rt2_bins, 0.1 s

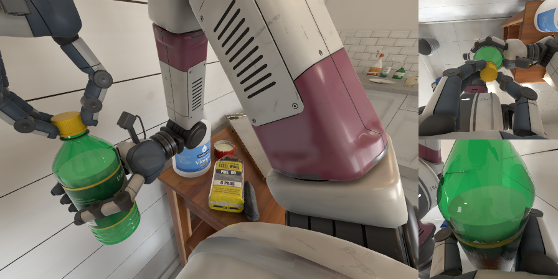R 386 -79 247, 0 100 -10, 100 0 -1, 32, tips 0 -27 143, 23 23 145, 0 23 145, -23 25 145. L 383 -112 374, 0 0 -100, -13 -99 0, 22, tips 0 21 144, 23 -12 146, 0 -19 146, -23 -94 136. Camera 133 -71 465, 52 -66 -54, -79 -61 0

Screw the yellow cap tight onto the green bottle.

0 129 127 128 129 128 128 219 128 128 128 128 128 128 128 128 128 128 128 128 128 128 128 128 128 128 241 128 128 128 128 128 128 128 128 128 128 129 129
